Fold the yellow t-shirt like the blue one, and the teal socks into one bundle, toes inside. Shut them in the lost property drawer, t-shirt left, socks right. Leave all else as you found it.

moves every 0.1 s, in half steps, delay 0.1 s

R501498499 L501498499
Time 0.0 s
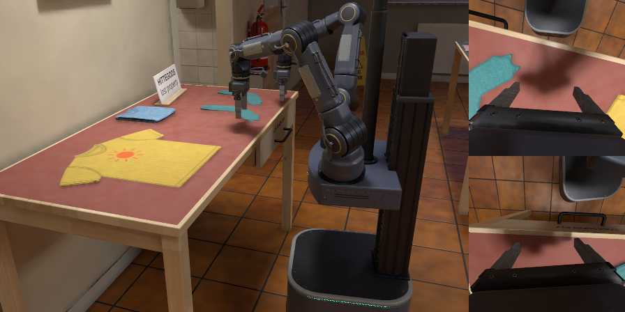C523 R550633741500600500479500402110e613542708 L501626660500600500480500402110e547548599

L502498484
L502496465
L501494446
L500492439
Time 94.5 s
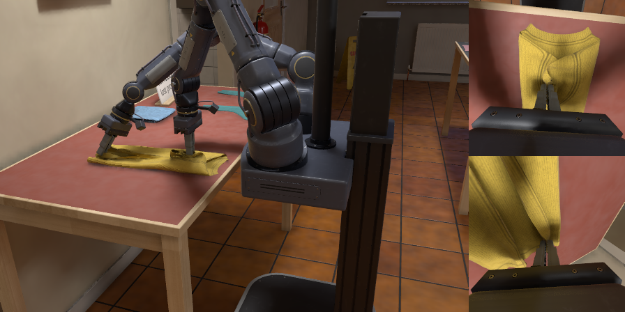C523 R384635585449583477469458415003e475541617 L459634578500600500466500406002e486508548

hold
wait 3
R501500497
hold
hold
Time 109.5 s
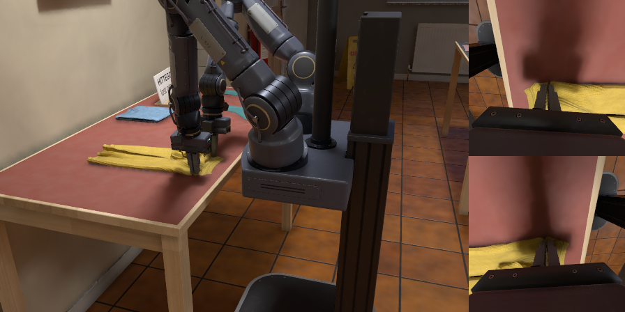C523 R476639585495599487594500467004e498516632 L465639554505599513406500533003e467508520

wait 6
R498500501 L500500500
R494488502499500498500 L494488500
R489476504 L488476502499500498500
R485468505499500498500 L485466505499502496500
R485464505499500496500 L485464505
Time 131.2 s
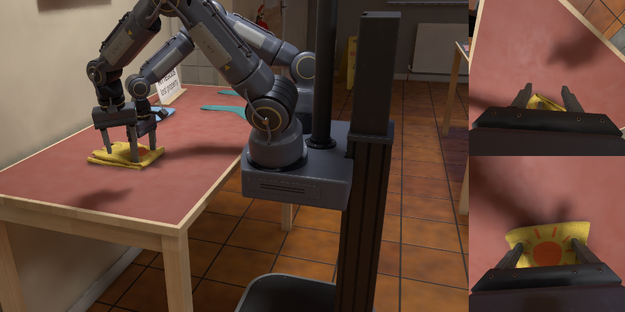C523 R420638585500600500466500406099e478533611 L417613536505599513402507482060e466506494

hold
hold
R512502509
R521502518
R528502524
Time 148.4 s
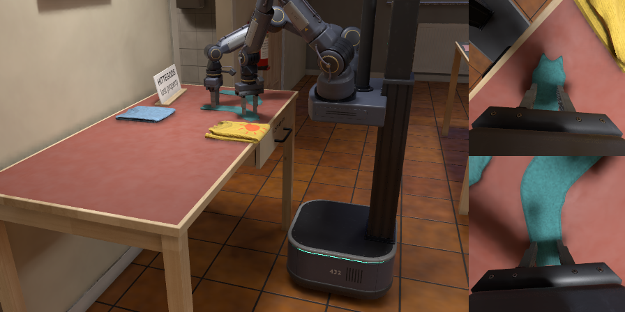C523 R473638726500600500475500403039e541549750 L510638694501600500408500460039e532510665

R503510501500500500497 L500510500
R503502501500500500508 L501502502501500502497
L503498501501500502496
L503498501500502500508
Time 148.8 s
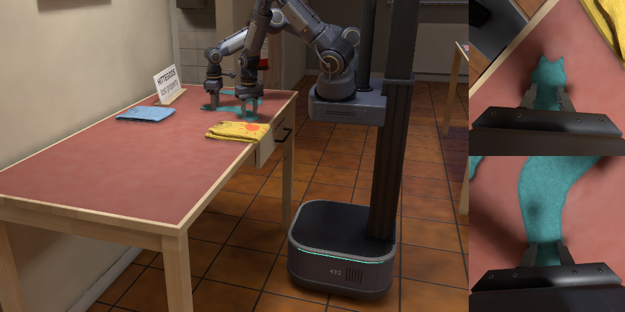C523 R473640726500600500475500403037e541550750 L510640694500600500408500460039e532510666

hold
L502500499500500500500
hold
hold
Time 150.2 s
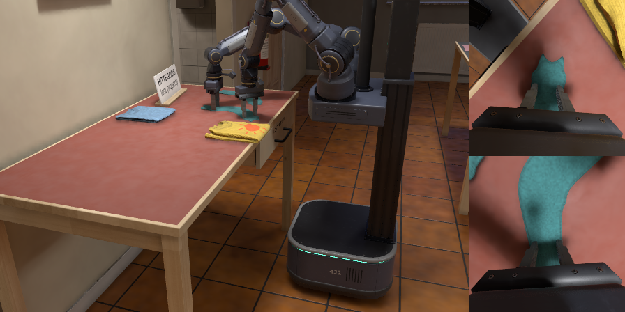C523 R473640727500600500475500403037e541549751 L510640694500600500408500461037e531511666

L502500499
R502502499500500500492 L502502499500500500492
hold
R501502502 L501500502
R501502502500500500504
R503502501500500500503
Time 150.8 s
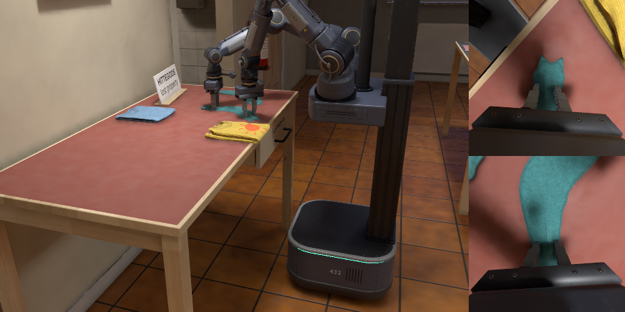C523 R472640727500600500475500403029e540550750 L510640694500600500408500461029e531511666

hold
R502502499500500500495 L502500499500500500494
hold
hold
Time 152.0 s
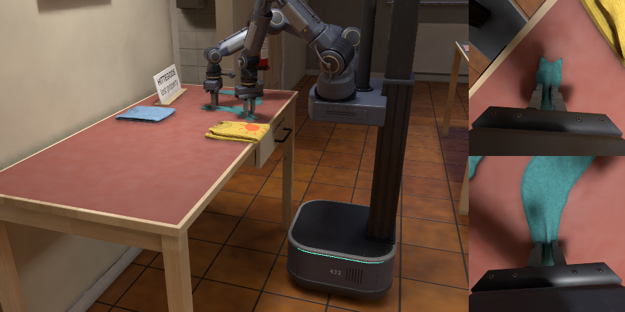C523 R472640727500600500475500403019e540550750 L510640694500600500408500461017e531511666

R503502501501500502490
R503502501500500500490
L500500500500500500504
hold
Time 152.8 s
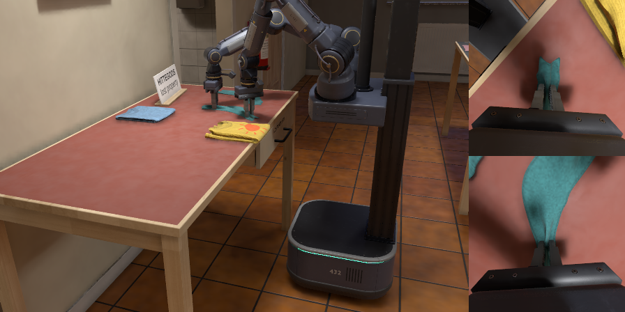C523 R472640727500600500475500403013e540550750 L510640694500600501408500461011e531511666

R502502499500500500494
R503502501500500500494
R503502501500500500495
hold
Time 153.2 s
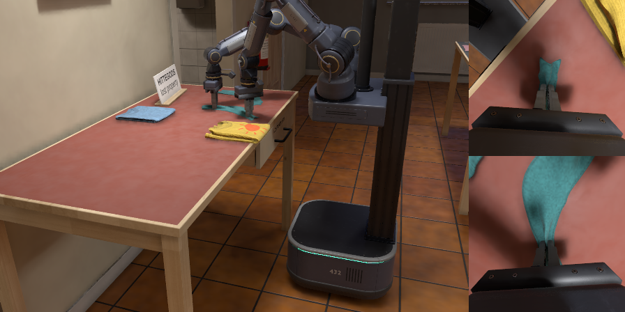C523 R472640727500600500475500403005e540550750 L510640694500600500408500461004e531511666

hold
hold
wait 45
R502488499 L502488499
R502474499 L502474499
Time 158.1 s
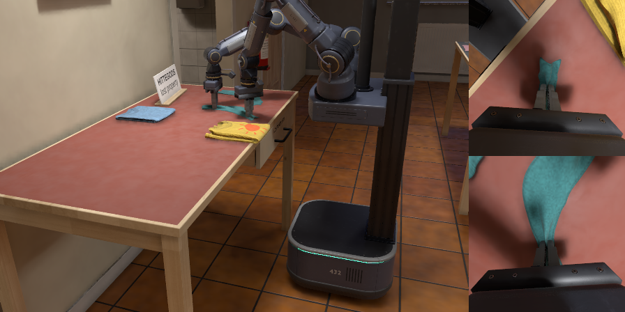C523 R472640727500600500475500403004e540550750 L510640694500600500408500461004e531511666

R502460499 L502464499
R503458501 L503462501
R502456506 L503460503
R504456511500502500500 L503460508500502500500
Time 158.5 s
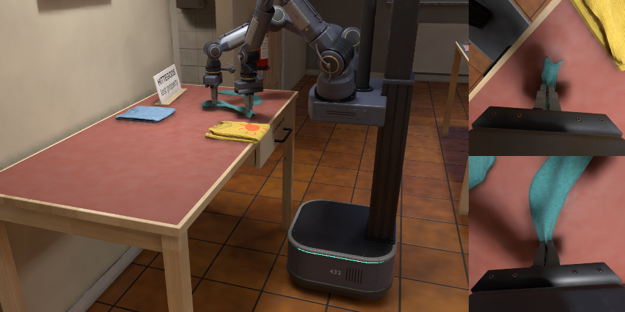C523 R472632727500600500475500403004e542545751 L510633694500600501408500461004e536506662

R508452523500504500500 L503456516
R511452532500504500500 L506454523498504501500
R513456542500504500500 L507454531
R514466546500504500500 L507462538500504500500
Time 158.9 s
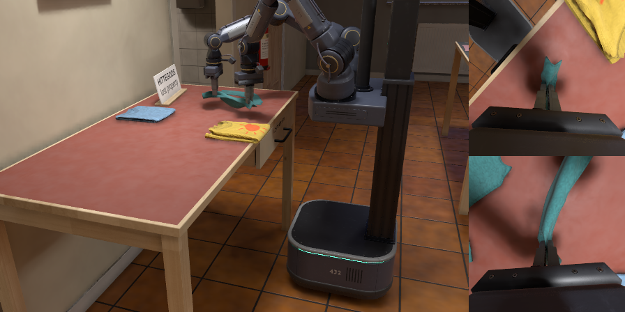C523 R474623732500600500473500404004e545538755 L510623698500600500407500462004e541502660

R515476548500506500500 L508472542500504500500
R514480552500506500500 L507478544500506500500
R515486554500506500500 L509484548500506500500
R517488560500506500500e515486541 L509486554500506500500
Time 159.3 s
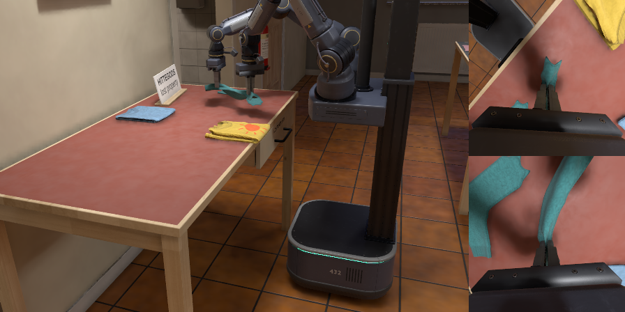C523 R476618743500600500469500405004e548533762 L511618706500600500406500466004e542502663

R520490561500506500500e518486545 L511490555500506500500
R520490567500508500500 L511490560502508499500
R519492565500508500500 L511492560500508500500
R519494565500506500500 L509494561500508500500
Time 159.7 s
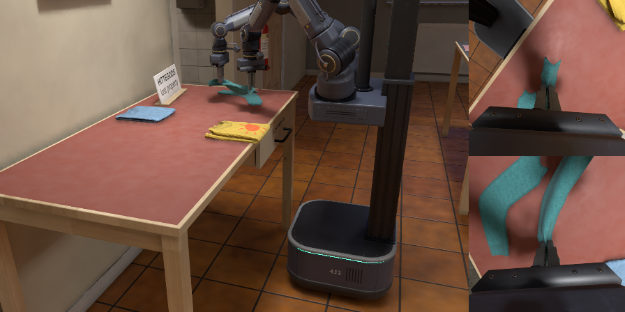C523 R480616756500600500464500407004e552529771 L513616719500600500404500470004e541503670

R519498565500506500500 L511498560500506500500
R518502564500506500500 L511502560500506500500
R518504564500506500500 L511506560500506500500
R518506562500506500500 L510508558503506501500
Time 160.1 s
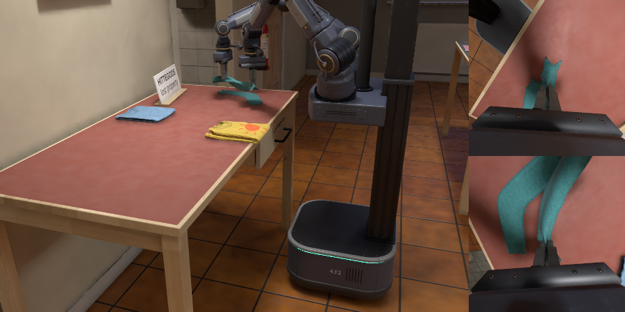C523 R483616769500600500460500408004e556528778 L515616731500600499403500475004e540507679

R517508560501508502500 L509510554503506501500
R518512555 L509512550500506500500
R516514550502506499500 L509514543500506500500
R513514542502506499500 L507516538500506500500
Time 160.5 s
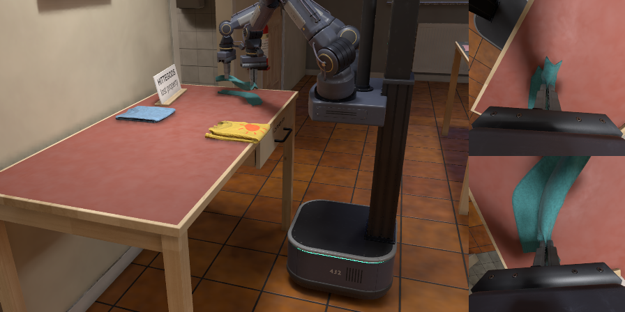C523 R487619782500600500456500410004e559528784 L517618743500600500402500479004e540511687

R510518535500506500500 L506520528500506500500
R508520529 L504524522
R509528524500502500500 L504530518503502501500
R507534519500502500500 L503534516503502501500
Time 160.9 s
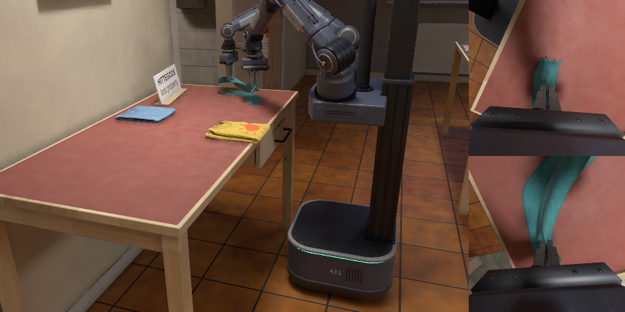C523 R488623790500600500453500412004e559530787 L517623749500600500402500482004e538515693

R507536513 L504534511
R506534511500502500500 L503530508500502500500
R504520505 L501518504
hold
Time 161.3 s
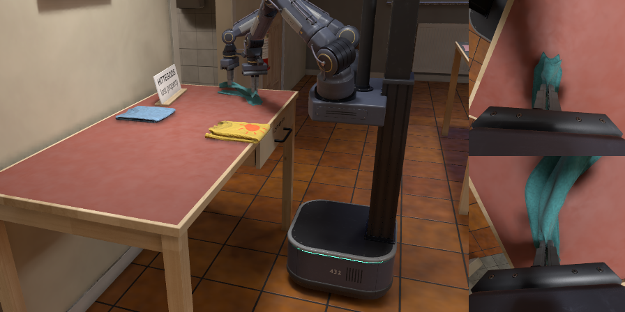C523 R490630793500600499452500412004e558533789 L518630752500600500401500484004e537519696

hold
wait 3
R499498498 L501500496
R499498496
R501498496
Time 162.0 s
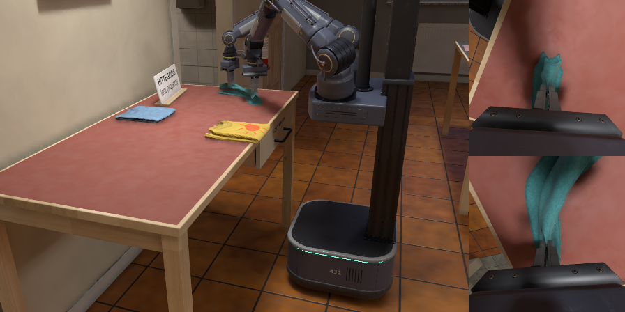C523 R489631793500600500452500412004e558533788 L518631752500600500401500484004e537519696

hold
hold
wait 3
R502488499 L504488499
R504478501 L504478501
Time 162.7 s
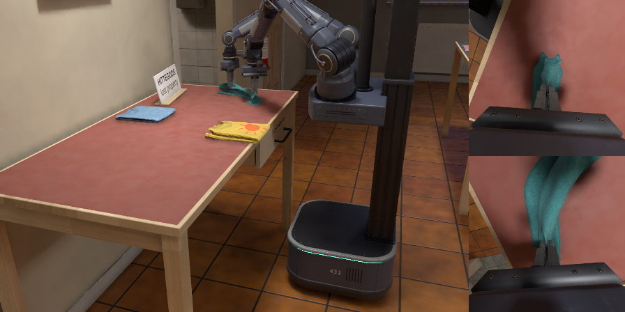C523 R489630793500600500452500412004e558533788 L518630752500600500401500484004e537519696

R507474502 L507474502
R510478503 L510478503
R515486507 L515486507
R520494510 L519494510
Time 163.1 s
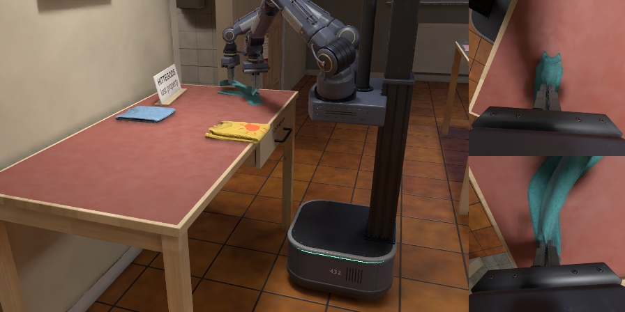C523 R491626794500600500452500412004e560530789 L520626753500600500401500484004e539517695

R519500512 L519502512
R517508511 L518510508
R513520506 L512520504
R506528500 L504528501
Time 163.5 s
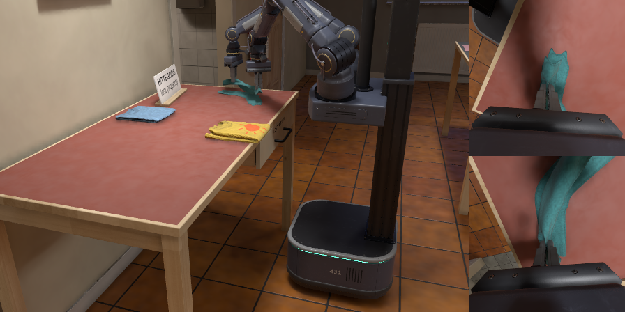C523 R494627796500600500452500412004e562529791 L523627755500600500401500484004e540518698

R499530496 L497530497
R491526493 L491526493
R488522490 L487524488
R486520486 L486522486
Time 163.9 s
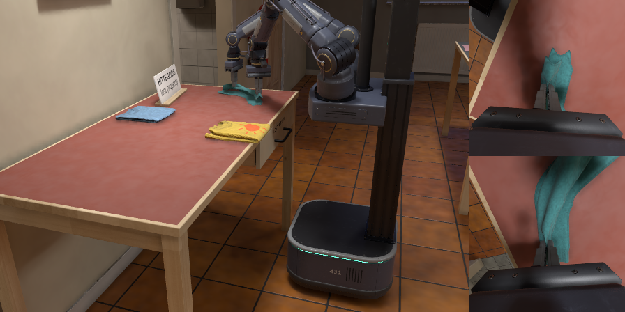C523 R493633795500600499452500412004e559533790 L522633755500600500401500484004e538521699

R485518488 L487520488
R487518488 L488516490
R490514491 L490514491
R492510490 L493512492
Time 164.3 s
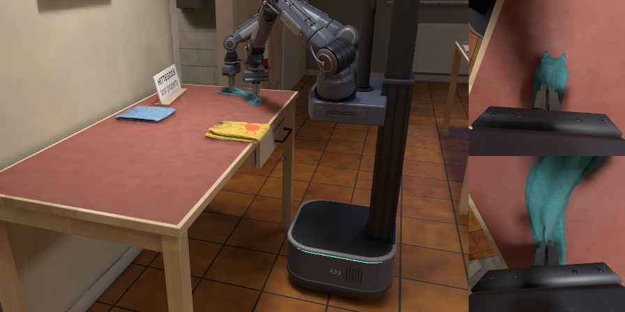C523 R490638793500600499452500412004e556537789 L519638752500600500401500484004e536523699

L495506493
R499502496
hold
hold
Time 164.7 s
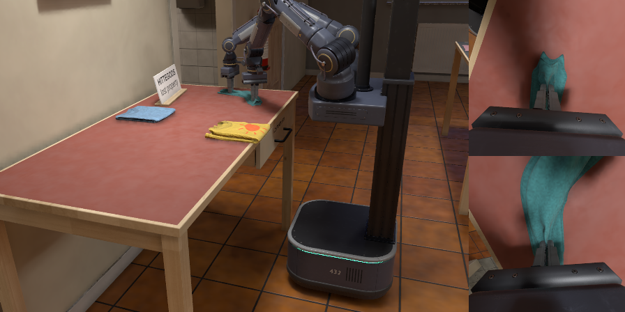C523 R489639792500600500452500412004e555538788 L518639751500600500401500484004e535524699

R502498499500502500510 L502500499500500500510
R502500499
R502500499500500500518 L501502497500500500518
hold
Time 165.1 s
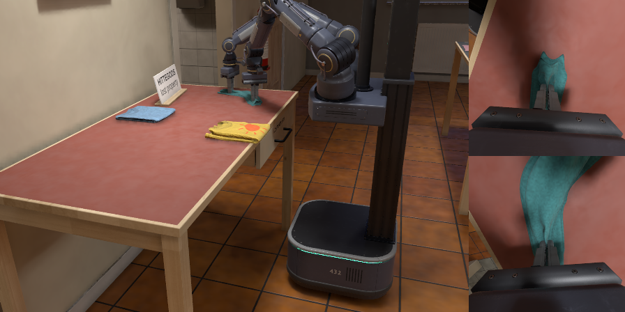C523 R489639793500600499452500412014e555538788 L518639752500600500401500484015e535524699

R501500497 L501500497
hold
R501500497501500502509 L502498499500500500508
Re500506506
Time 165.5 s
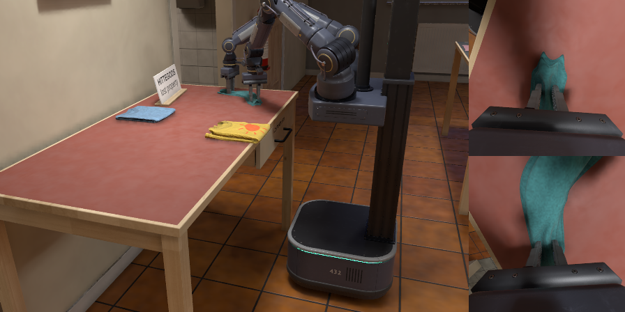C523 R489639792500600499452499412030e555538788 L518639751500600500401500484029e535524699

R502498499502500499508 L502500499500500500508
hold
R501498497500500500500
hold
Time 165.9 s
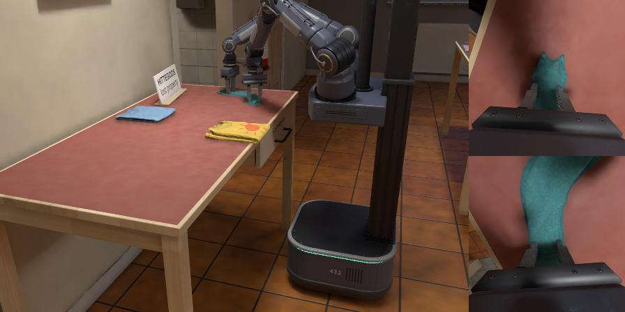C523 R489639792500600500452500412038e556538789 L518639752500600500401500484037e535524700

hold
R502484499 L501482497
R502466499 L501464497
R500458500 L503452490
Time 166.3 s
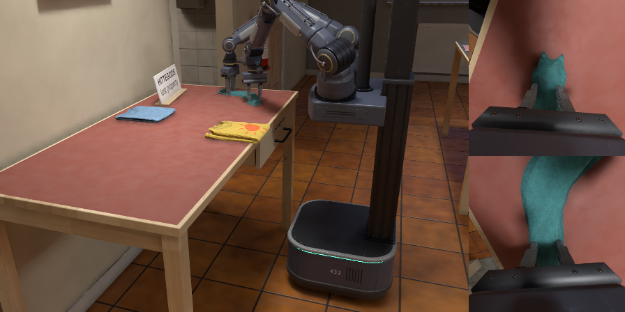C523 R489636793500600500452500412038e557536789 L518636751500600500401500484037e536522698

R496460501500500500504 L505450483500500500510
R496462508 L503452473504500499500
R496460512500500500521 L504462463509502497525
R499460520 L505470449513502495500
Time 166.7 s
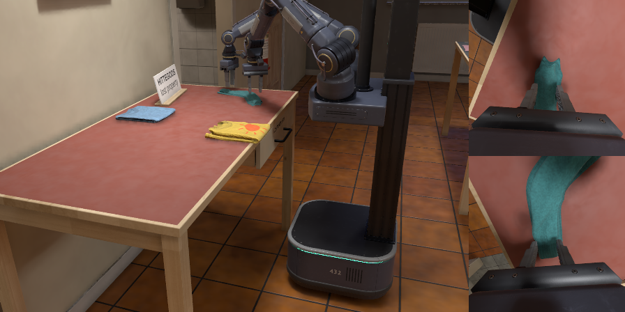C523 R488628794500600500452500412042e558533789 L518627746501600503401502484037e537515690

R499462526500500500532 L506474439515502495538
R500466536 L506480428517504494500
R501472540500500500514 L505486424515504495519
R501478540 L504490427513502495500
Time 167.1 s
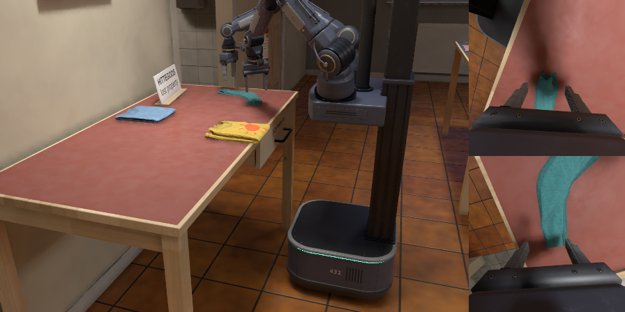C523 R488621801500600500452500412085e560532791 L519622732505599514401507487085e536508672

R500484536 L504494433511502496500
R501492521 L504498458
L503498484502500499500
hold
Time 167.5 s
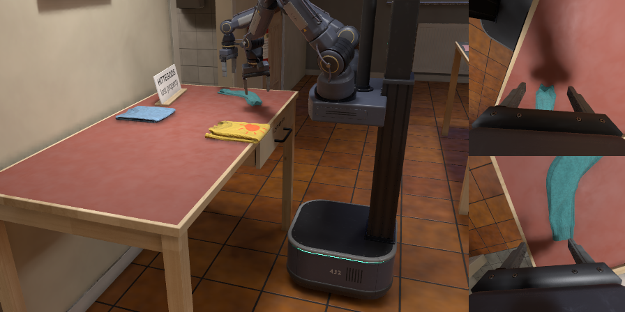C523 R488619807500600499452500412085e560533792 L520622723507598520401510488085e535507662

hold
R509492484503508503500 L498492475498494501497
R516488469504514505500 L496486448496488499494
R521484457506518506500 L496482429494482500500
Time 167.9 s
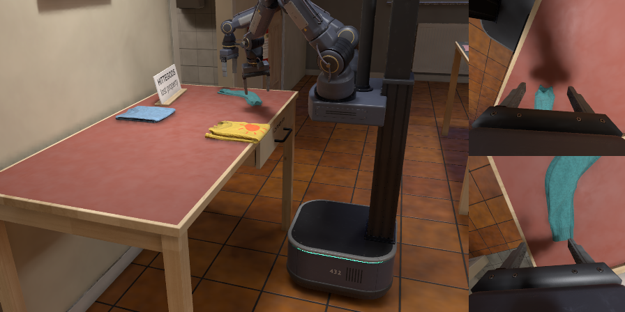C523 R489618804498600501448500415085e562529791 L519620719506598519402509484085e537505659

R524486453506522506500 L496480423492480501491
R524488449506524506500 L494478417492478501500
R527490446507526508500 L495478415492478501496
R528492441507528508500 L496478412490476501500
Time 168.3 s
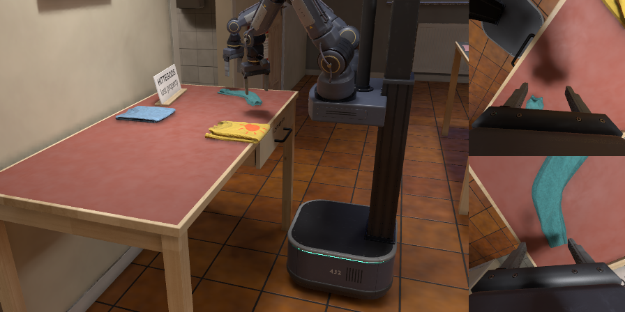C523 R494616793494600507434501425085e566519785 L518616701503599514405508468072e545500649

R532494440507528508500 L499476413490476501495
R531496438507528508500 L499476413489474500500
R534498435510530509500 L499478413489472500496
R532500435512528509500e506472445 L502480421489472500500
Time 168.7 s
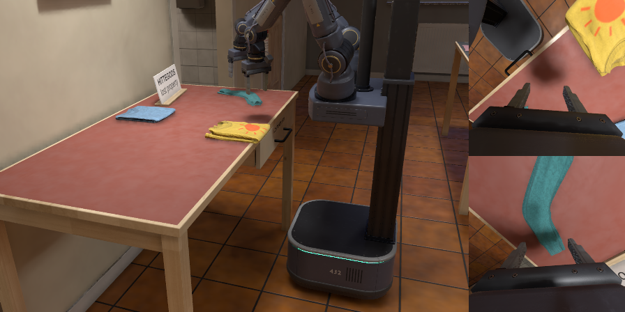C523 R501616779490598516418500443085e569511775 L517611681501600506414504448063e555496641

R534506435515528507500 L505480424489472500497
R535512437517526507500 L505482430490472501500
R534518435517526507500 L507484436492470501500
R533522437517524507500 L509484442496468499500
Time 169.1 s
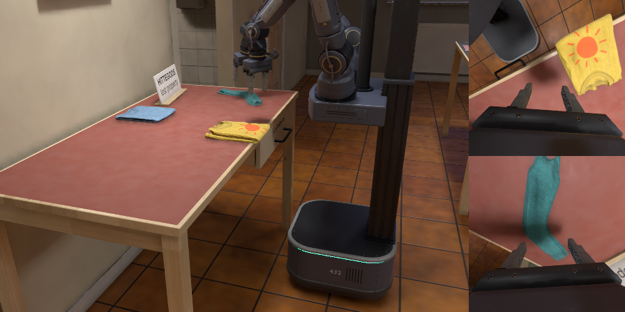C523 R508619765489595529409502459085e569507759 L518607667500600501428500431060e563494635

R534526439517524507500 L510484445498468501500
R532530442515524507500 L512486451500470500500
R531532444515522505503 L512488455500470500500
R529534449513520506500 L513490459500472500500
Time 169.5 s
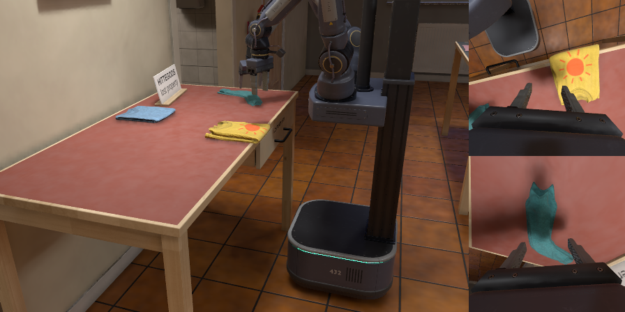C523 R514624754490591541404502473085e566509740 L520605658500600501443501418060e571493631

R526532453513518506500 L513490466498474501500
R523530458510516505500 L513490472498476501500
R520524465508514504500 L513492476500478500500
R514516480505510502500 L514494480500478500500
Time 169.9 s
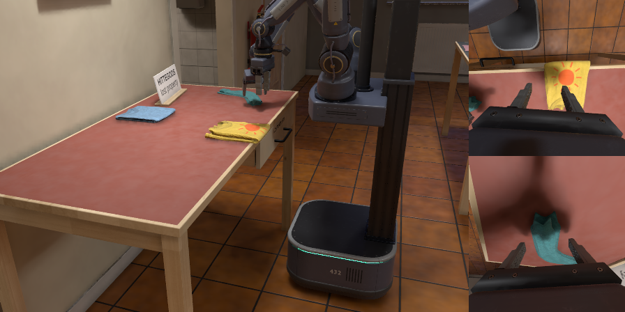C523 R519631744493587549401500486088e565515726 L522603650500600500460500408060e576493628

L512496485500482500500
L508498493500490500500
hold
L503498501
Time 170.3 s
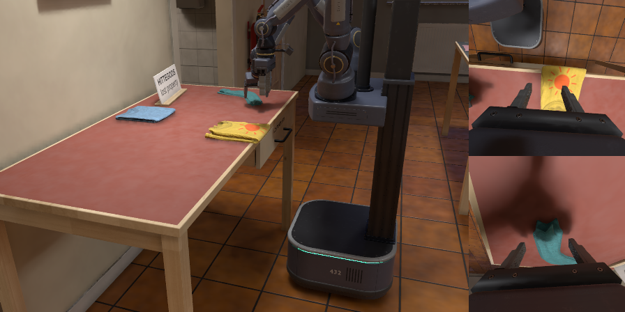C523 R519632744493587550401500487088e565515724 L523603649500600501466500406060e579493627

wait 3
L503498503
R503500503
L503498503
hold
hold
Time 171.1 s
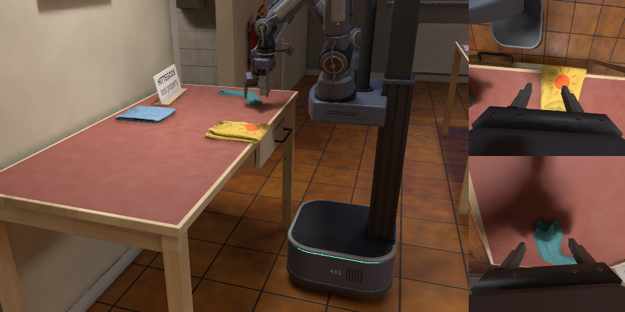C523 R519632744493587550401500487088e565515724 L523603649500600500466500406060e579493627

hold
R499504504
R497510510
R496516512
R495518510
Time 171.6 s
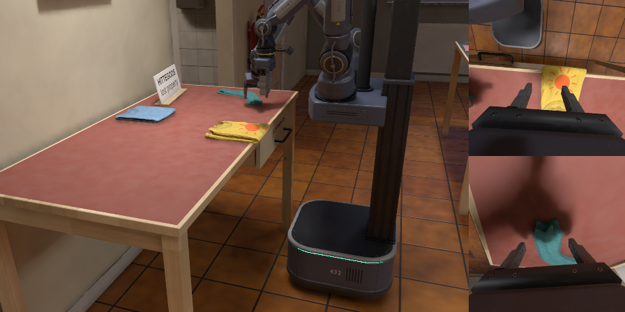C523 R518633745493587550401500487088e563517724 L523603649500600501466500406060e579493627

R496520508
R499520504
R501518504
R503516501
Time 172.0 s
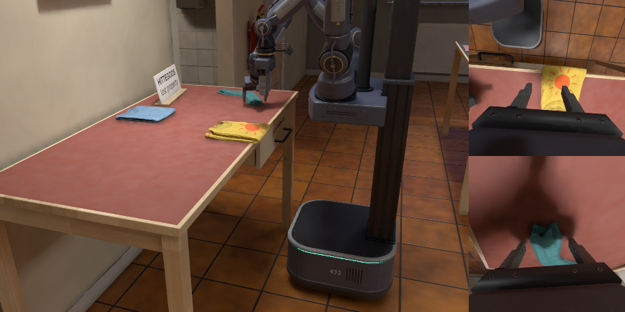C523 R517638747493587550401500487088e561520723 L523603649500600501466500406060e579493627

hold
hold
R503502501500500500481
R503500501500500500462
hold
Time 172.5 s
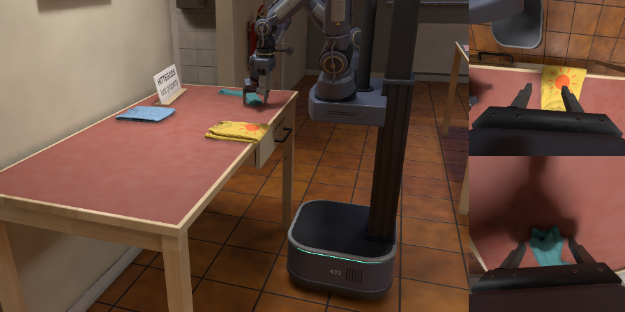C523 R517639747493586550401500487088e560521723 L523603649500600501466500406060e579493627

hold
R503500501
hold
hold
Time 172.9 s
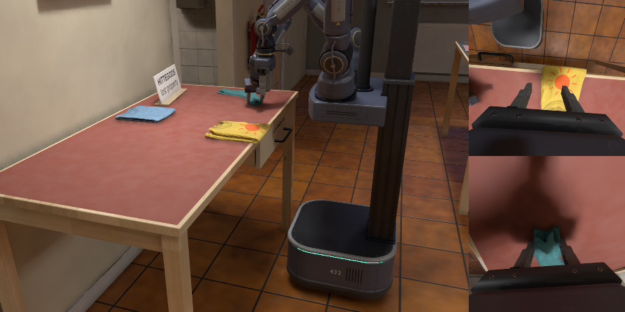C523 R518639747493586550401500487050e560521723 L524603649500600501466500406060e579493627

hold
R501500502500500500490
R501500502500500500490
R501500502500500500490
hold
R503500501500500500490
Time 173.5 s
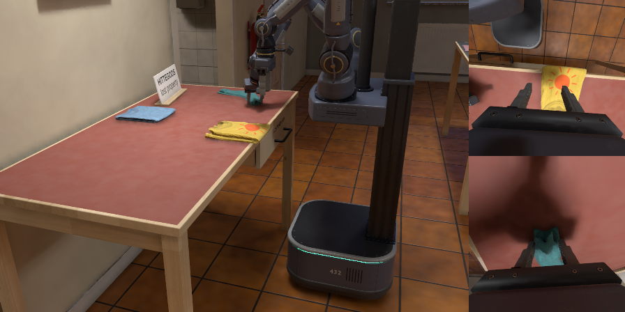C523 R517639747493586550401500487040e560521723 L523603649500600501466500406060e579493627

hold
hold
hold
hold
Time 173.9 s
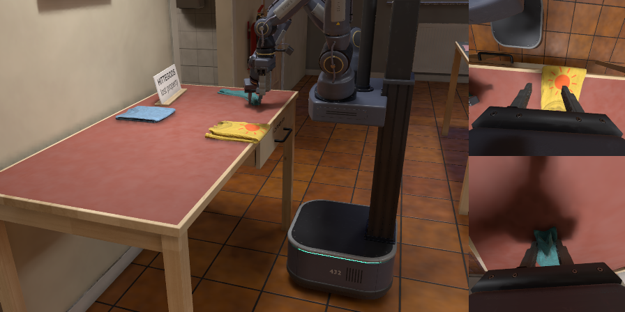C523 R517639747493586550401500487032e560521723 L523603649500600501466500406060e579493627

hold
R504500501500500500490
R504500501500500500490
R503500501500500500490
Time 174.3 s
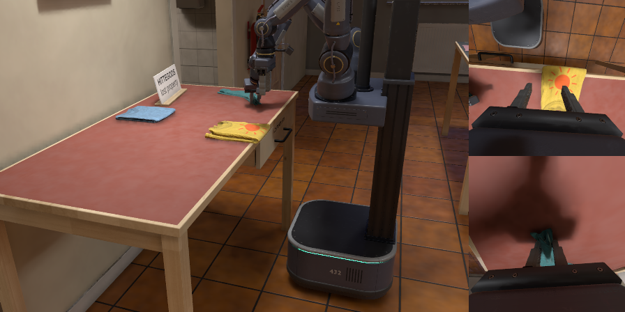C523 R517639746493586550401500487022e560521723 L523603649500600501466500406060e579493627

hold
hold
hold
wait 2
R503500501498500501494
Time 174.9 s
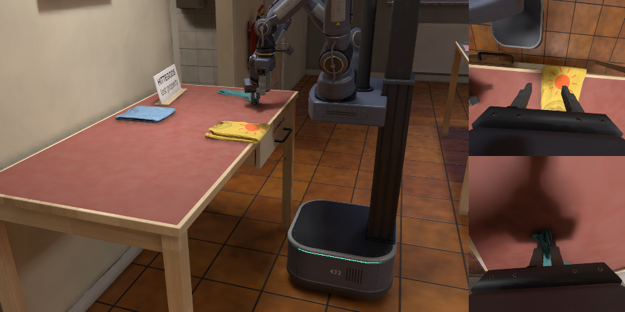C523 R517639746493586550401500487012e560521722 L523603649500600501466500406060e579493627

R503500501498500501494
hold
hold
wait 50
R501494504489498498500
